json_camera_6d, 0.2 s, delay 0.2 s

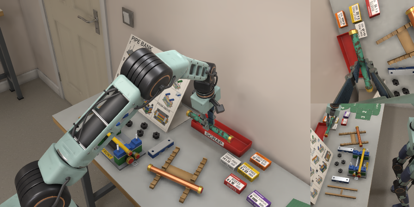R 206 75 1237, 19 63 75, -69 63 -35, 21. Base. Camera 974, 0 -78 -63
{"arm": {"position": [0.206, 0.075, 1.237], "rotation": [0.696, 0.455, -0.556, -0.693, 0.628, -0.354], "gripper": 0.021}, "base": [0.000, 0.000, 0.000]}

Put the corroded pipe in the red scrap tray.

{"arm": {"position": [0.268, 0.064, 1.304], "rotation": [0.697, 0.455, -0.555, -0.686, 0.649, -0.329], "gripper": 0.000}, "base": [0.000, 0.000, 0.000]}
